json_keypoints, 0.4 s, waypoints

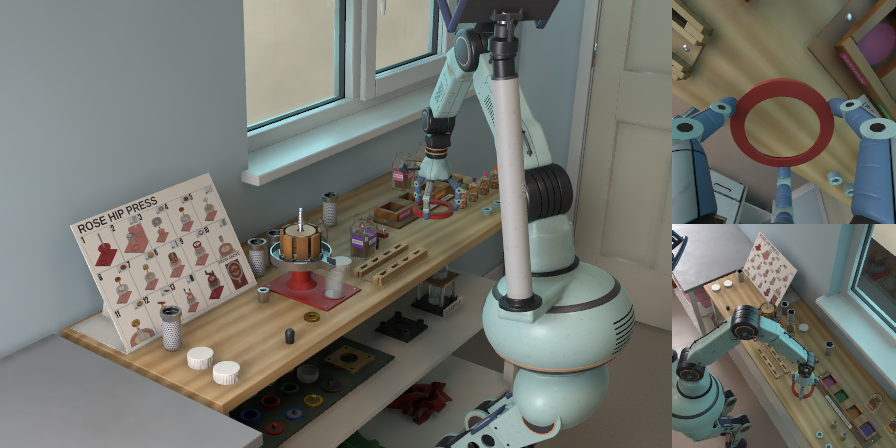R 388 -274 80, 0 0 -100, 23 -97 0, 107, tips 0 -64 147, 53 31 147, -52 30 147. Base. Camera -818 1816 1041, 55 -74 -39, -80 -60 1
{"arm": {"points": [387.6, -273.9, 200.4, 372.8, -212.4, 80.1, 402.3, -336.4, 80.7], "thumb": [0.0, -64.1, 146.8], "index": [52.8, 30.7, 146.9], "middle": [-52.0, 30.1, 147.0]}, "base": [0.0, 0.0, 0.000]}

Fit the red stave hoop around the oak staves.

{"arm": {"points": [412.4, -140.0, 253.5, 392.1, -87.6, 133.3, 433.2, -192.7, 133.6], "thumb": [0.0, -48.8, 147.0], "index": [30.9, 17.8, 145.8], "middle": [-30.4, 17.7, 145.8]}, "base": [0.0, -0.1, 0.000]}
